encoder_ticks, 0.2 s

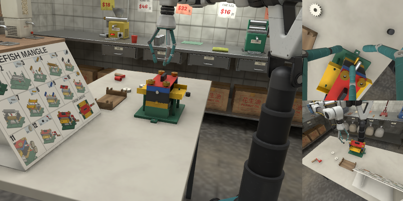R joints 61 83 -62 120 -95 89 73, 369 -346 177, 2 1 -100, -80 60 -1, 52, tips 0 -32 199, 28 16 199, -28 16 200. Torso joints 457. Base. Camera 823 756 413, -33 -88 -34, -94 33 6
2738,2990,1338,3414,970,3061,2879,52,0,-32,199,28,16,199,-28,16,200,457,0,0,2048

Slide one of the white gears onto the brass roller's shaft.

2682,3064,1315,3342,966,2950,2946,52,0,-32,199,28,16,199,-28,17,199,457,0,0,2048
